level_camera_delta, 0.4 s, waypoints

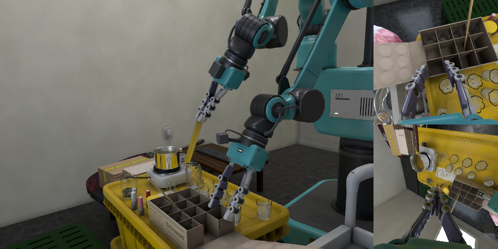R 38 137 815, -49 84 22, 42 45 -79, 0. L 70 328 645, -47 86 -20, -51 -7 86, 47. Camera 396, -1 19 98, 100 5 0

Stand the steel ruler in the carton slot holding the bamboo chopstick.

R507506480503459504500 L500500500500500499499
